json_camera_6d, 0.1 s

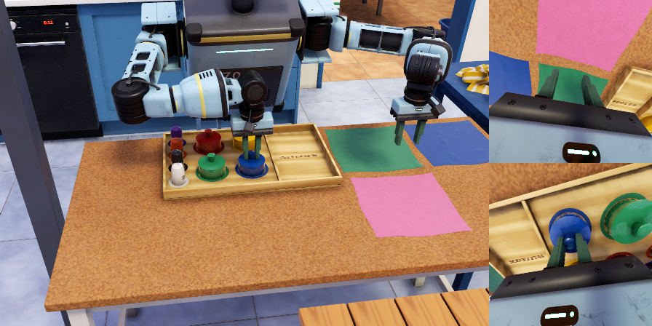R 20 -26 1382, 0 83 56, -99 8 -11, 21. L 451 -65 1344, 0 83 56, -99 7 -11, 44. Base. Camera 838, 0 -82 -57
{"right": {"position": [0.020, -0.026, 1.382], "rotation": [0.141, 0.555, -0.820, -0.990, 0.083, -0.115], "gripper": 0.021}, "left": {"position": [0.451, -0.065, 1.344], "rotation": [0.134, 0.558, -0.819, -0.991, 0.074, -0.111], "gripper": 0.044}, "base": [0.000, 0.000, 0.000]}

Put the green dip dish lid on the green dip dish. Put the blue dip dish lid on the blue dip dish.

{"right": {"position": [0.020, -0.026, 1.382], "rotation": [0.141, 0.556, -0.819, -0.990, 0.083, -0.114], "gripper": 0.042}, "left": {"position": [0.451, -0.065, 1.344], "rotation": [0.134, 0.558, -0.819, -0.991, 0.074, -0.111], "gripper": 0.044}, "base": [0.000, 0.000, 0.000]}
